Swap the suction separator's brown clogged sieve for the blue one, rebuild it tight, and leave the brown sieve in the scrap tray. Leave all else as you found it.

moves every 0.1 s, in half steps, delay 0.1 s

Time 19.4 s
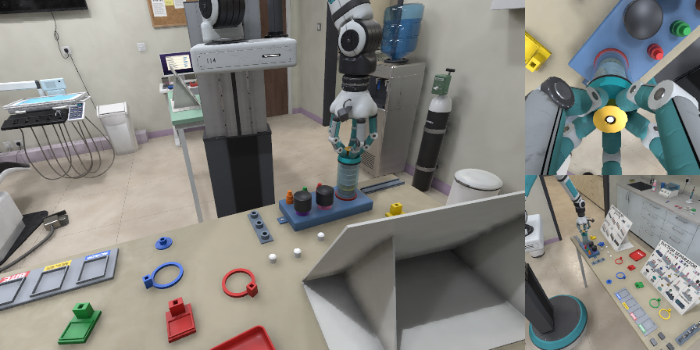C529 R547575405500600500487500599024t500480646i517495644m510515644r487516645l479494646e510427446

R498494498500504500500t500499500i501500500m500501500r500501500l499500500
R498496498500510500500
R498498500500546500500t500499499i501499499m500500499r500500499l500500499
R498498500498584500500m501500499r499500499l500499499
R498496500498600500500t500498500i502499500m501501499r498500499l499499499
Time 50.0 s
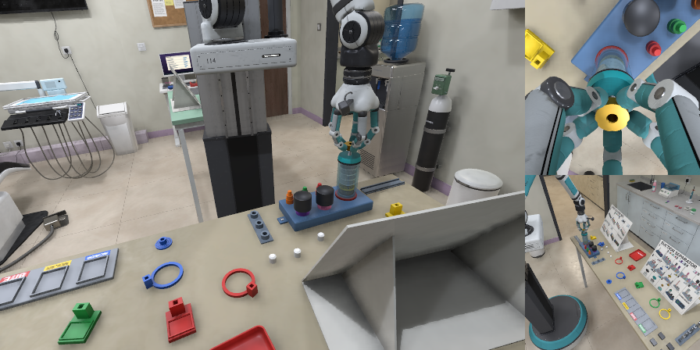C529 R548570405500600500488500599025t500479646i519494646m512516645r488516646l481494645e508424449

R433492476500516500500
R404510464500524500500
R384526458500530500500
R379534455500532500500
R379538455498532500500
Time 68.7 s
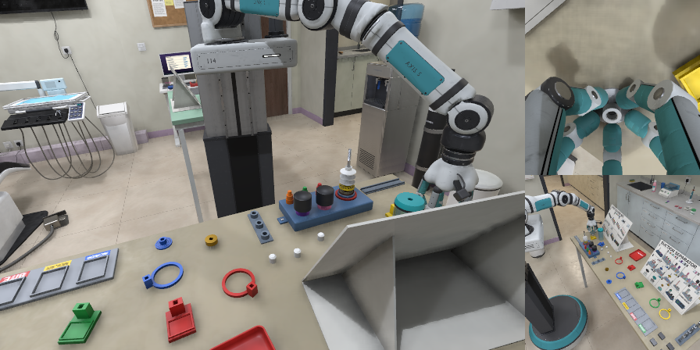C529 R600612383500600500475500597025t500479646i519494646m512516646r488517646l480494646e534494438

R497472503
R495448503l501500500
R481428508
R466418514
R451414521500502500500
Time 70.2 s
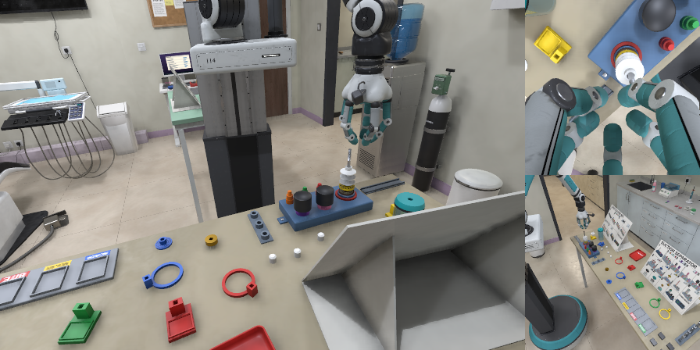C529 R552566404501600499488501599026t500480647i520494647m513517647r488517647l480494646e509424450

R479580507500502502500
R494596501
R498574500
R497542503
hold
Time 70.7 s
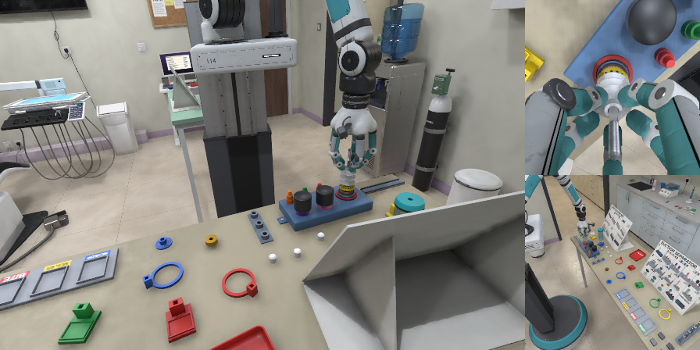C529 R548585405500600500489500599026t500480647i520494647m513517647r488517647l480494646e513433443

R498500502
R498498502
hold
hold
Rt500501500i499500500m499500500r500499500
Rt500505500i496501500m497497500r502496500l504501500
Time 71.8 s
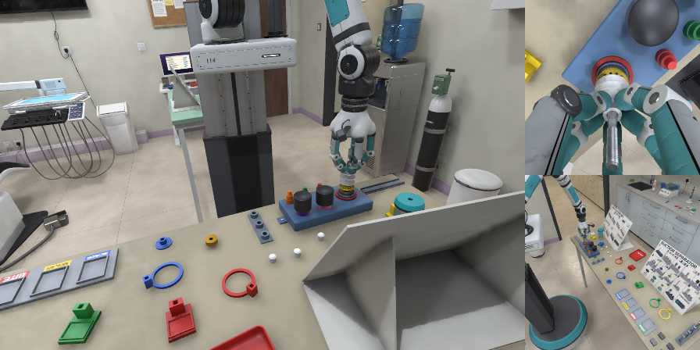C529 R548586405500600500489500599015t500485646i515495646m509512646r490513647l486495646e514434442

Rt500510495m492489493r509489492l512504493
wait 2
Rr507490493l511503494
Ri490504494m494491493
R498492500
R498466500
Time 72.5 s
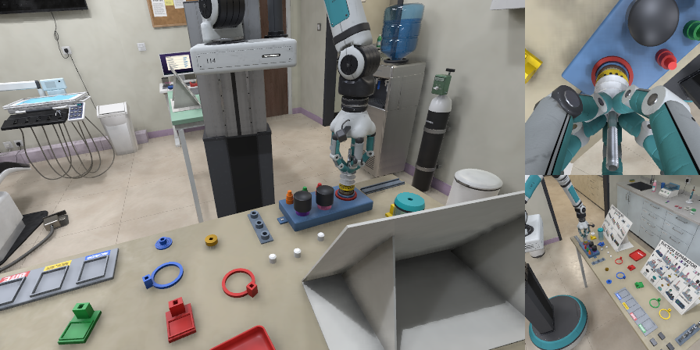C529 R548586405500600500489500599012t500486646i513495645m508511645r491511646l487496645e514434442

R498436502
R498412502
R500414502
R516444500500496500500
R537484500500494500500
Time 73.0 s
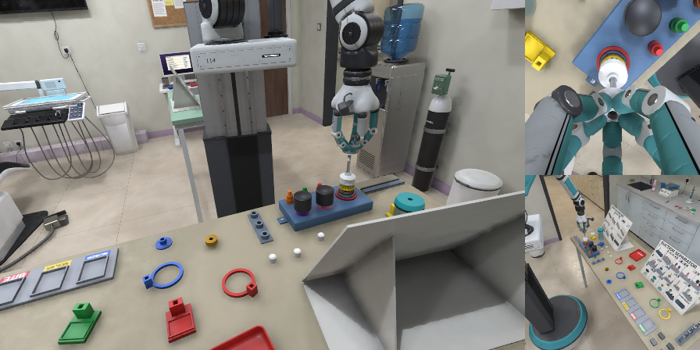C529 R548570405500600500489500599012t500487646i513495645m508511645r491511646l487496645e508424449

R564518500500490500500
R582540500500486500500
R592554500500486500500
R592560500500488500500
R588564501500488498500t500510494m493490493
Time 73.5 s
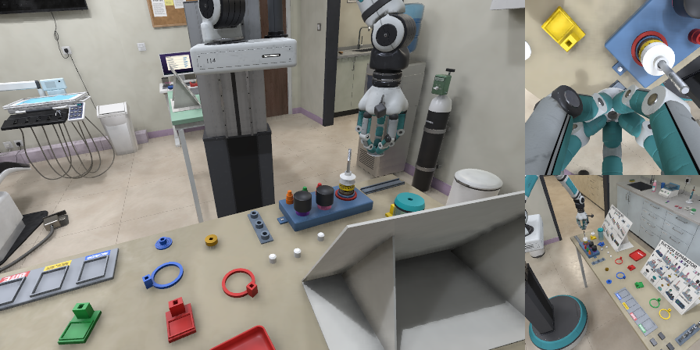C529 R567575404499600500479500598012t500487646i513495645m508511645r491511646l487496645e519433448

R586568501500488498500
R582574502500490498500
R574580502500492498500
R555588500500494498500
R537584500
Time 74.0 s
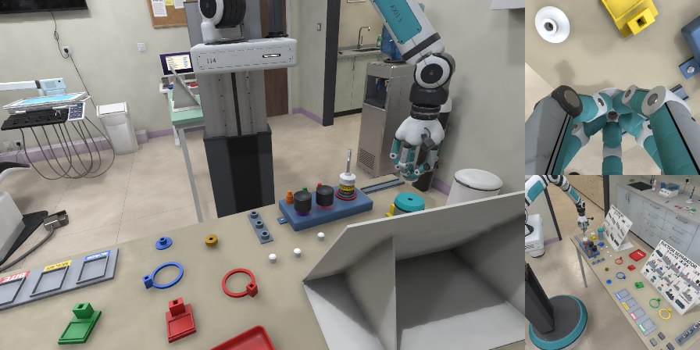C529 R591596404499600500470499595012t500487646i513495645m508511645r491511646l487496645e534459445

R515562501499498496500
R502538502
R496522501t500510494l512503493
R496512501
R498502500
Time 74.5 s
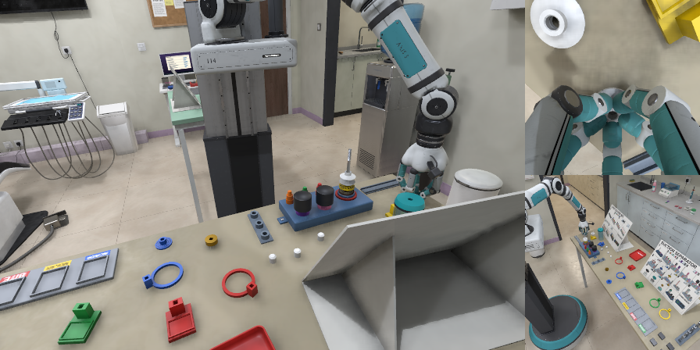C529 R596612404500600500467500595012t500487646i513496645m508511645r491511646l487496645e538475444

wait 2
Rt500507496i493503496m496493496r505493496l508502496
Rt500502499i498501499m499498499r501498499l502500499
Rt500499500i501500500m500501500r500501500l499500500
R498498500500498500500r500501500
Rt500499500i501500500m500501500r500501500l499500500
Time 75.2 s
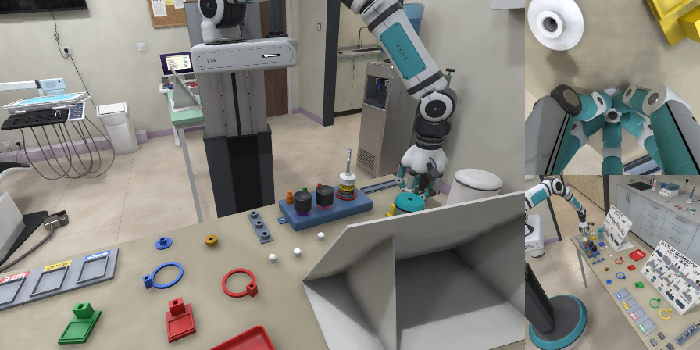C529 R596612404500600500467500595014t500485646i514495646m508512645r490513646l486495645e538475444

Ri501500500m501501500r499501500
Rt500496499i504499499m502503499r498503499l497499499
Rt500494500i505498500m504504500r497504500l495498500
Rl495498501
R498494502t500498501m502502502r499502501l497499502
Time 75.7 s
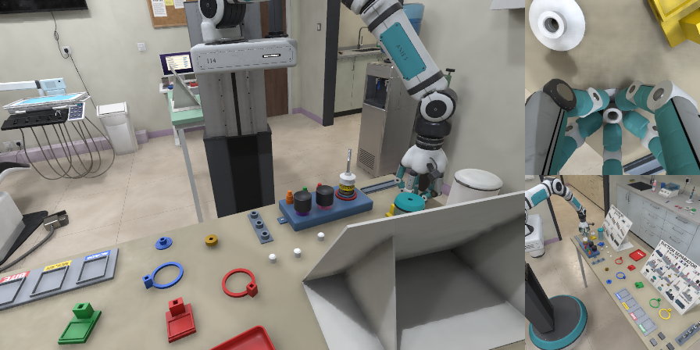C529 R596612404500600500467500594023t500480646i518494645m511516645r488516646l482494645e538475444

R498472502i501500501
R495446503
R482410502500502500500
R461386500500504500500
R434384500500508500500
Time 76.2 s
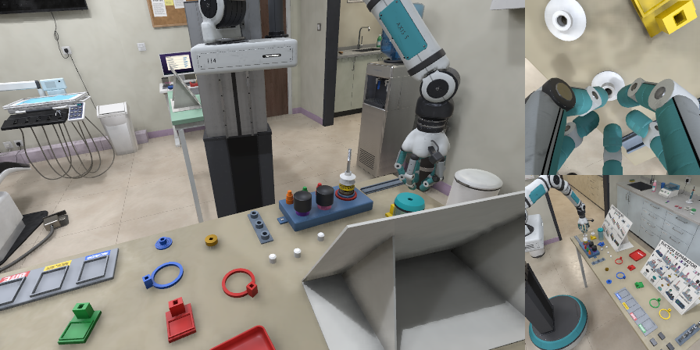C529 R593598404501600500468500595026t500479647i520493646m512517647r488517646l480494647e536465445

R409396504500512502500
R392412503500514502500
R382426502500514502500
R376436503500516502500
R378448505500518502500
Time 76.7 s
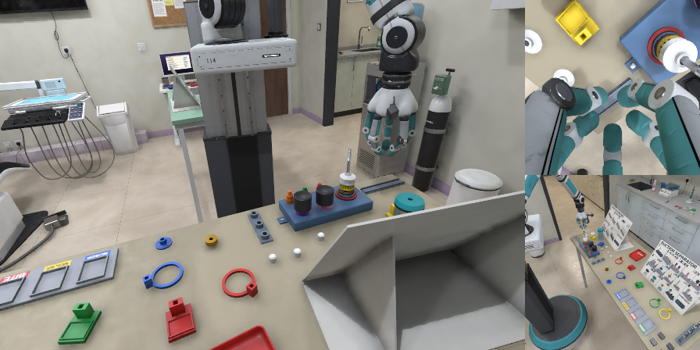C529 R567573404501600499479501598026t500479647i520493646m512517647r488517646l480494647e520434448

R402474503500516502500
R433506503502512502500
R466544502
R488572501
R498582500
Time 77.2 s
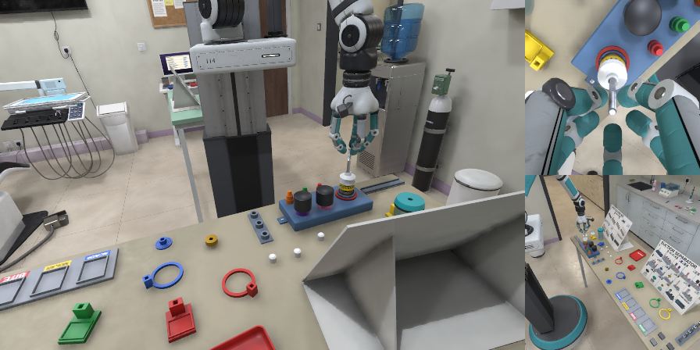C529 R548575405500600501489499599026t500479647i520493646m512517647r488517646l480494647e509426447

R498576502
R497552503
R497528503
R497510503
hold
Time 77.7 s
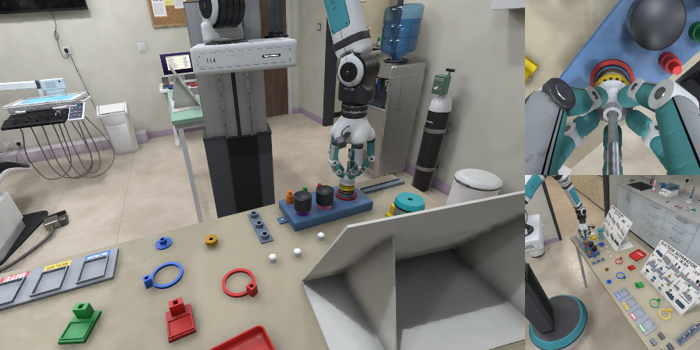C529 R548590405500600501489499599026t500479647i520493646m512517647r488517646l480494647e515437440

R498498500
hold
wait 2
Rt500504500i497501500m498497500r502497500l504501500
Rt500505500i496501500m497496500r503496500l505502500
Rt500505500i495502500m497496500r503496500l505502500
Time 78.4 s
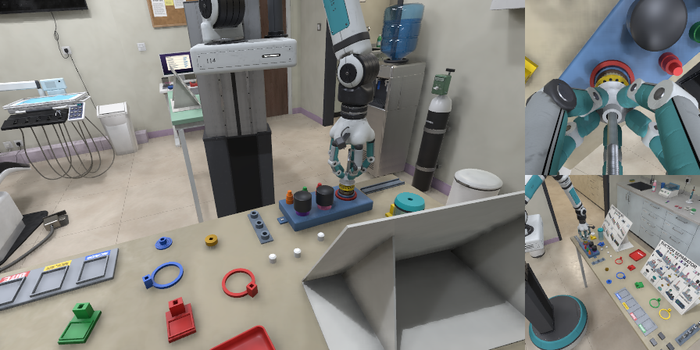C529 R548590405500600500489500599023t500481647i519494647m512516647r489516647l481494647e515437440

Rt500501500i499501500m498498499r501499500l503501499
Rt500505498i494502497m495493496r504495497l508502496
Rt500509496i489504494m492489493r507490494l513504493
Rt500511494i485505491m490487491r509487491l516505491
Ri487504492m492488492r508489492l513504492
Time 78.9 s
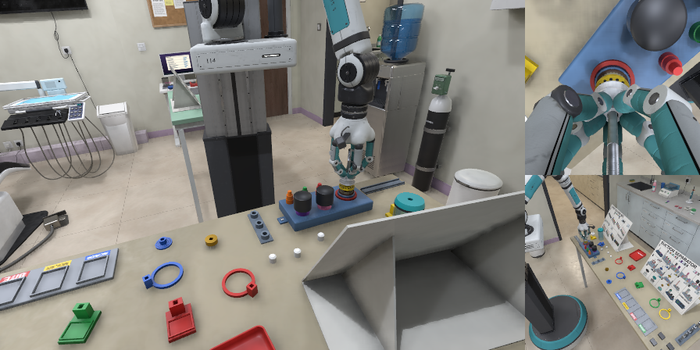C529 R548590405500600500489500599012t500486646i514496645m508512646r492512646l487496645e515437440

Ri488504493l512504493
Ri489504494m493489493r508490493
hold
hold
R497482503
R498460502
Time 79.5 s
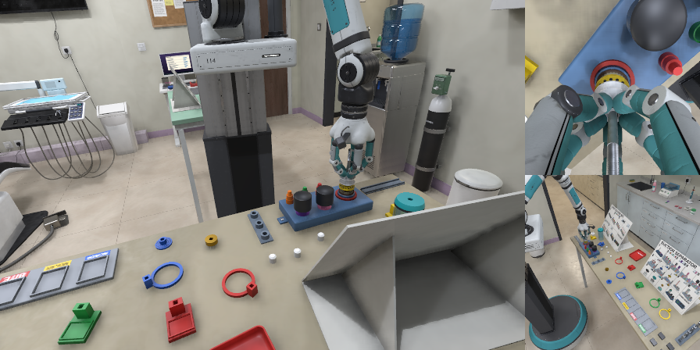C529 R548590405500600501489499599012t500487646i513496645m508512645r492512645l487496645e515437440

R498432502
R497414503l511503494
R496418501
R494434501
R479456497500504500500
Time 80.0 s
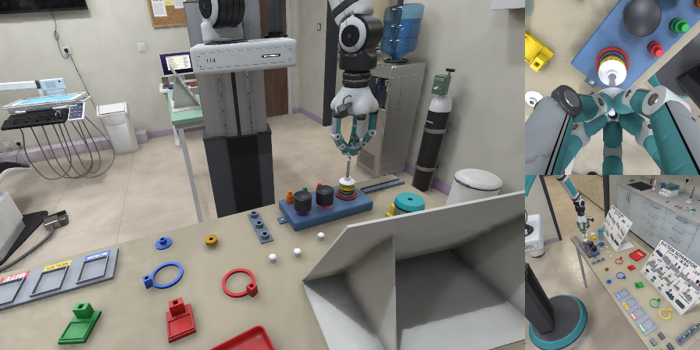C529 R548571405500600500489500599012t500487646i513496645m508511645r492512645l487496645e509425447

R457478491500510500500
R426502482500516500500
R403520477500522500500
R390530475500526500500i490504494r507490493l510503494
R388536476500528500500t500508495
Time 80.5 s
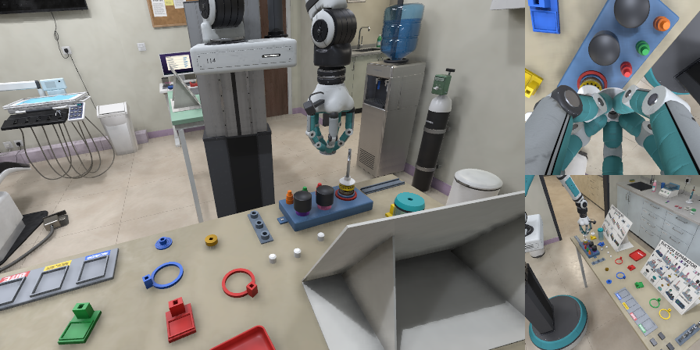C529 R530570401501600500504500600012t500487646i513496645m508511645r492512646l487496645e500421446

R390540475498528502500
R390542475498528502500
R392544475500528500500t500509495i489505493r508489492l511503494
R390546477500530500500t500510495
R392548477498530502500
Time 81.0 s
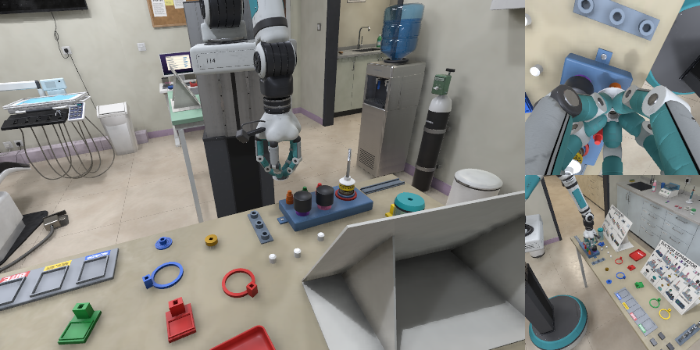C529 R500582394501600501530499595012t500486646i513496645m508511645r492511645l487496645e488426434

R394550476498528502500
R398556475498526500500
R405562478498526500500t500509495i490505494m494489493r508490493
R422572482498522502500i491504495m494490494l510503495
R442576488500514502500t500508495r507491493l509503495
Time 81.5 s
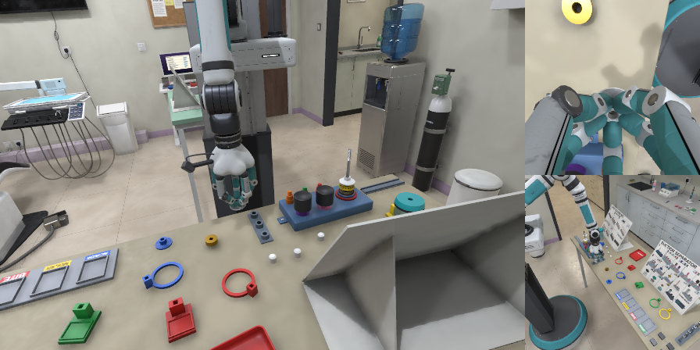C529 R473598387500600500554500584012t500487646i513496645m508511645r492512645l487496645e472437421

R470562494500508500500m495491494
R492542500498502500500i492504495r507491494
R498524502
R500514502t500509495i490505494m493489494r508490493l510503495
Rt500510495i489505493m493489493r508489492l511503494
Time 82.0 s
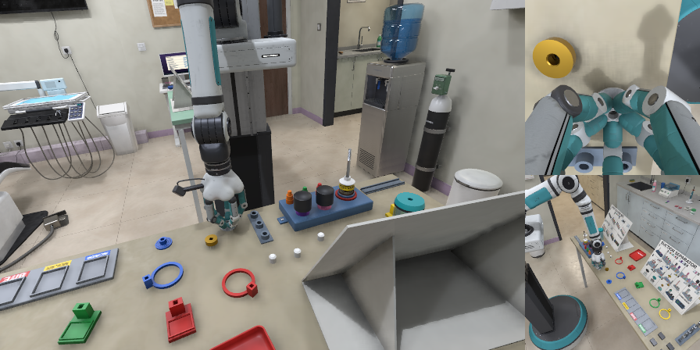C529 R467612386500600500558500581012t500487646i513496645m508511645r492512646l487496645e466451414

hold
hold
Rt500509495i490505494r508490493l510503495
Rt500508495i491505495m494491494r507491494l509502495
R498500502i492504496m495491495l508502496
Rt500507496i493504496m495492495r506492495l507502496
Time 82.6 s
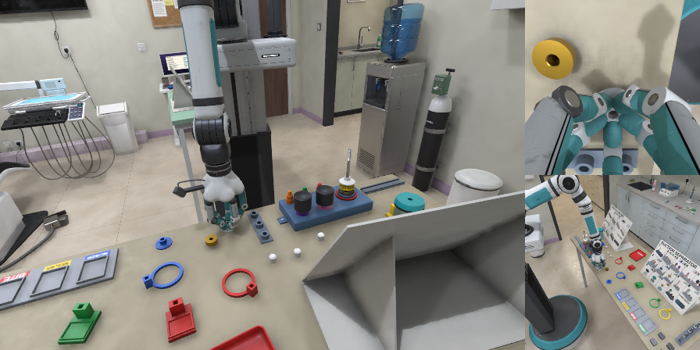C529 R467612386500600500558500581012t500487646i513496645m508511646r492512646l487496646e467451414

hold
Ri492504495r506492494
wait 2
Rt500504498i496502498m498496498r503496497l504501498
Rt500501500i500500501m500500501r500500501l501500500
Rt500499500i501500500m500501500r500501500l499500500
Rm500501500r500501500
Rt500499499i501500499m501501499r500501499l499500499
Ri501500500r499501500
Rt500495500i505498500m503504500r497504500l495498500
Rt500494500i506498500m504505500r497504500l494498500
Rt500497501i503499501m501502501r499501501l498499501
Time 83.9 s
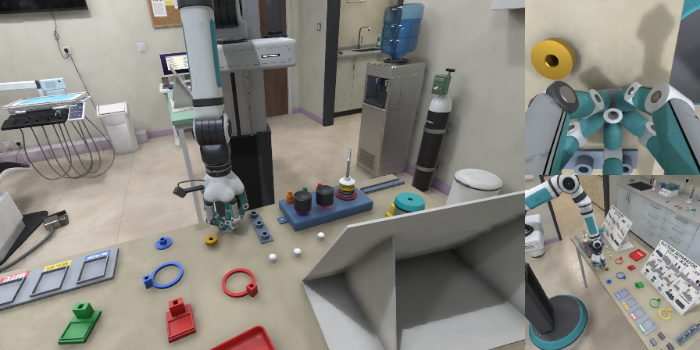C529 R467612386500600500558500581021t500482646i517494646m510515646r489515646l483495645e467451414

R500484502t500499500i502500501m501501501r499501501l498499501
R500460502
R511436506500496500500
R533424509500490500500t500499500
R559424516500484500500
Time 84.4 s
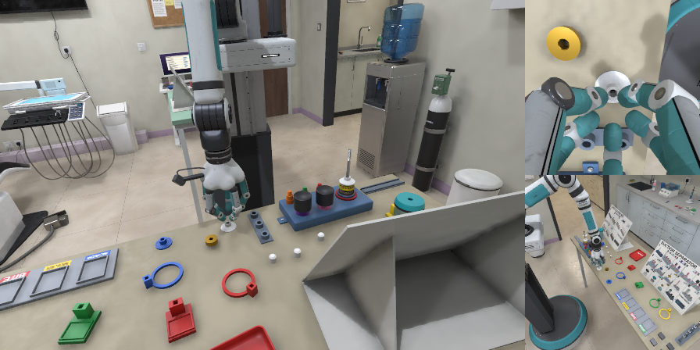C529 R469602387500600500556500583025t500480646i520494647m512517646r488517647l480494646e468444417

R582430521500478500500
R595436524500472500500
R600444527502470500500
R603450528502472500500
R605452528502472498500
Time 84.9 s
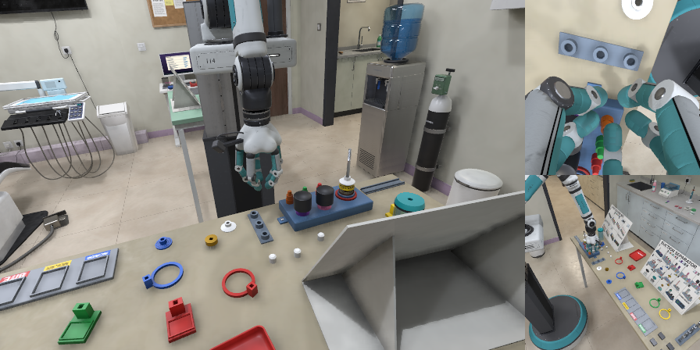C529 R494585392499600500535500594026t500479646i520494647m512517646r488517647l480494646e482429429

R605454528502470498500
R605456528500472498500
R607458528500472498500
R607462530502472500500
R607466528502474500500
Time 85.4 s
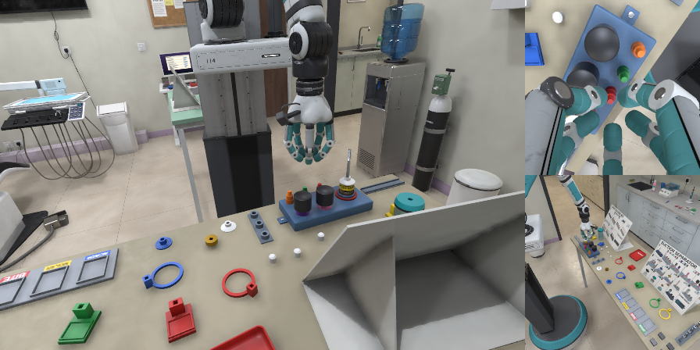C529 R524573399499600499508501600026t500479646i520494647m512517646r488517647l480494646e496422442

R605470528502474498500
R587482524502478498500
R561500517500486498500
R533532509500492498500
R511566504
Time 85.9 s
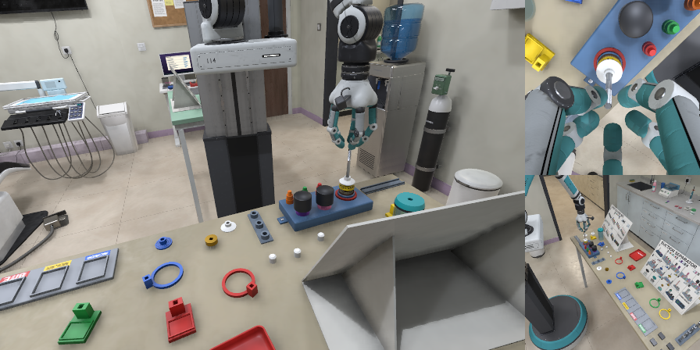C529 R547570405500600500489500599026t500479646i520494647m512517646r488517647l480494646e507423449

R498590502
R496598501
R497580503
R498550502
R498522502
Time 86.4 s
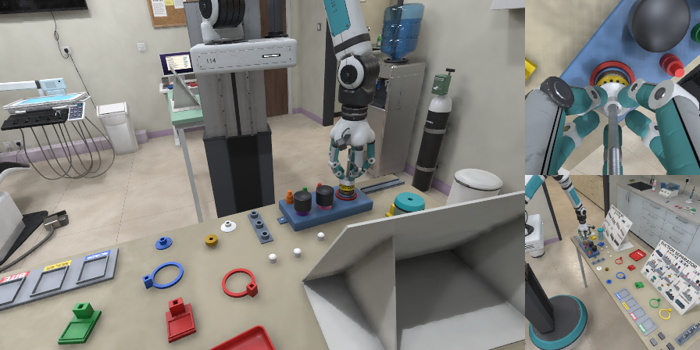C529 R548592405500600500488500599026t500479646i520494647m512517646r488517647l480494646e516438440

hold
hold
hold
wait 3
R496496501
hold
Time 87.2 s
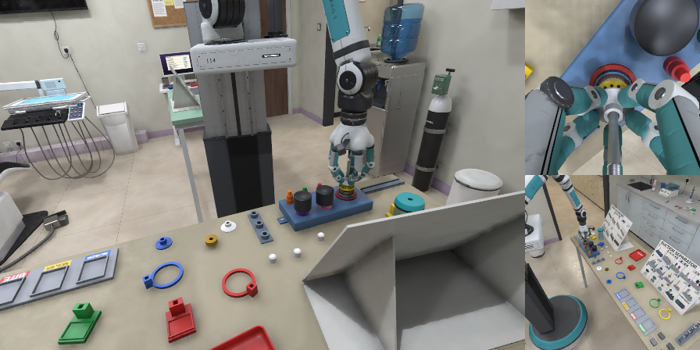C529 R548594405500600500489500599026t500479646i520494647m512517646r488517647l480494646e517440439

hold
Rr500499500
Rt500503500i496501500m498497500r502496500l503501500
Rt500504500i495501500m497496500r503496500l504501500
Rt500504500i495501500m497496500r503496500l504501500
Rt500504500i496501500m498497500l504501500
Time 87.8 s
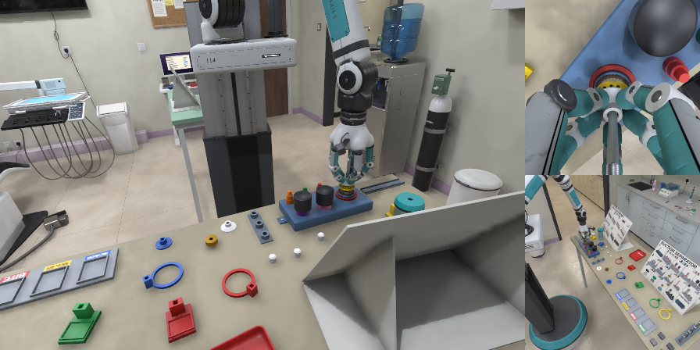C529 R548594405500600500489500599019t500482646i517495647m510514647r490514647l483494647e517440439

Rt500502499i495502497m498496498r503496497l504501498
Rt500506497i490503494m494492495r507491494l509503495
Rt500509495i485505491m491488492r510487491l514505492
Rt500510495m491488492r510487492
Rr509488492
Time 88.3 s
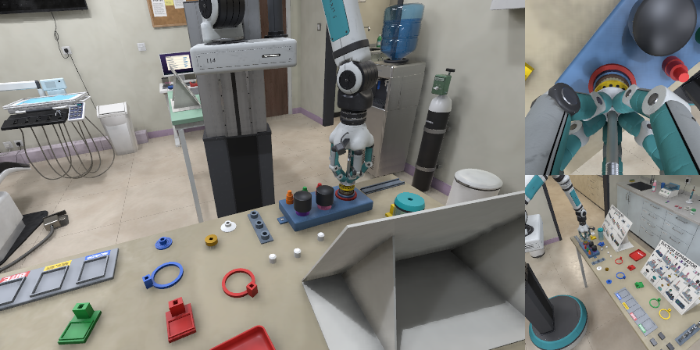C529 R548594405500600500489500599012t500486645i513495645m508511645r492511646l487496645e517440439

Rt500508496
Rl513504492
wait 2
R498486500
R498464500
R498434500
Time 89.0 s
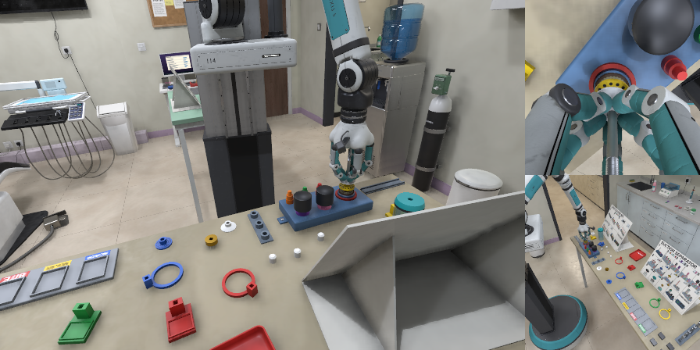C529 R548592405500600500489500599011t500486645i513495645m507511646r492511646l487496645e516439439

R498406500
R498400500
R498410500
R487436497500504500500
R469464488500508500500
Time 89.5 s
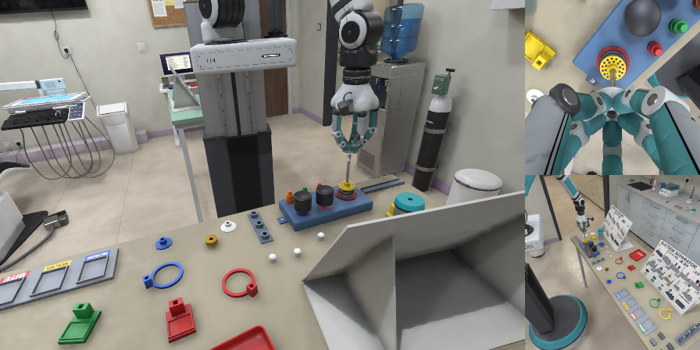C529 R548569405501600499489501599011t500486645i513495645m507510646r492511646l487495645e508424448

R441492476500514502500
R416514463500520502500t500505497i492504496m496493495r506491494l509503495
R399528459500526500500
R394534456500528500500
R396538456500528500500t500507496i490505494m494491494r507490493l510503494
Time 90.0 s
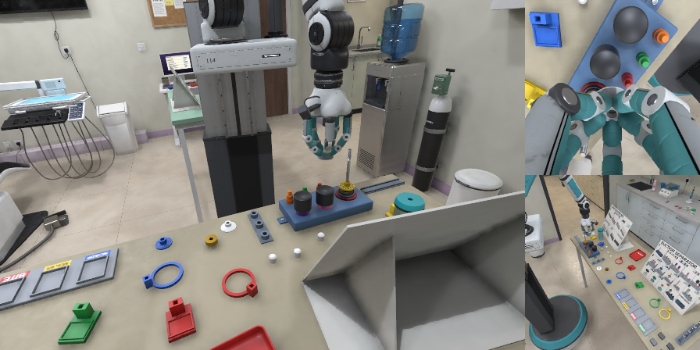C529 R528571396500600500507500600012t500485646i513495646m508511645r492511646l487495645e499422444

R396540457500528500500t500508495i488505493m494490493r508489492l511504493
R396542457498528500500t500509495i487506492m493489492r509488491l513504492
R398544457498526500500
R400546457498526502500
R400548457498526502500m493489493
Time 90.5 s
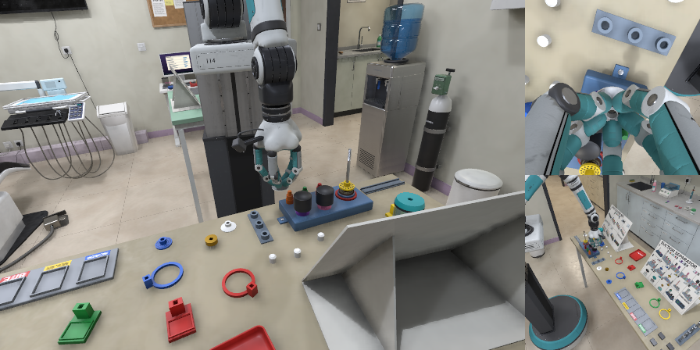C529 R499584384501600500533499594011t500486645i513495646m508510645r492511646l487495645e487429430

R403554460498526500500
R405560462500524500500
R419568467500520500500
R437576473498516500500
R462568484
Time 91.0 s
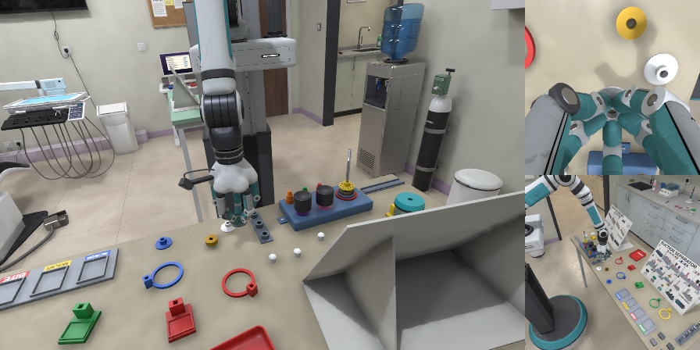C529 R475601373501600501553499585011t500486645i513495646m508510646r492511646l487495645e472444417

R485550497498502502500
R498530502
R500516502t500506497i491504495m495493495r506491495l508502496
R500508502
hold
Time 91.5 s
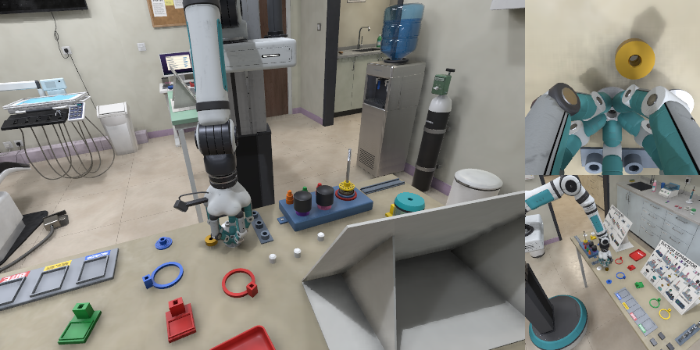C529 R472612372500600500555500584012t500485645i513495646m508510646r492511646l487495645e470455412

Rm496493495
hold
Rt500506497i492504495m496493496r506492494
Rt500503499i496502498m498497499r503496498l504501498
Rt500499500i500500501m499500500r500500501l499500500
R498498500i501500500m500501500r500501500
Rr499501500l499500500
